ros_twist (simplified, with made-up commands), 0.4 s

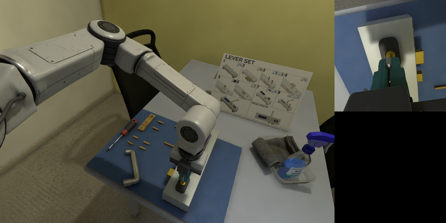R 473 -369 884, 0 0 -100, 50 87 0, 7. Base. Camera 165 -265 1415, 76 -8 -65, -5 -100 6

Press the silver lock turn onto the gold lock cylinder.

twist: {linear: {x: -0.002, y: -0.001, z: -0.008}, angular: {x: 0.00, y: 0.00, z: -0.02}}
gripper: {position: 0.000}
cmd_vel: {linear: {x: 0.000, y: 0.000}, angular: {z: 0.000}}
